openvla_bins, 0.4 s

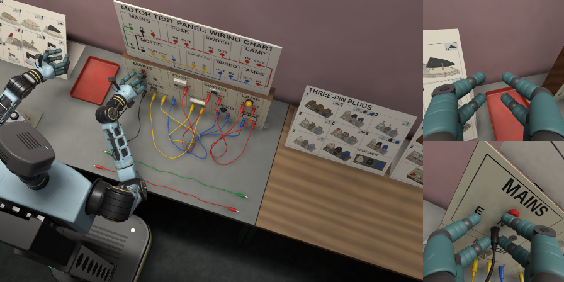R -288 -252 1718, 44 -70 56, 79 -1 -62, 28, tips 19 -26 131, 19 18 129, -19 14 127, -19 -12 126. L -594 -334 1725, 52 -62 59, 84 51 -19, 22, tips 19 19 131, 19 -19 131, -19 -19 131, -19 20 131. Base. Camera 1682, 2 -39 -92

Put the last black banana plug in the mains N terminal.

128 129 127 128 128 128 103 128 128 128 128 133 128 128 136 131 128 119 132 132 132 126 128 129 130 52 128 128 128 128 128 128 128 128 128 128 128 128 128 128 128
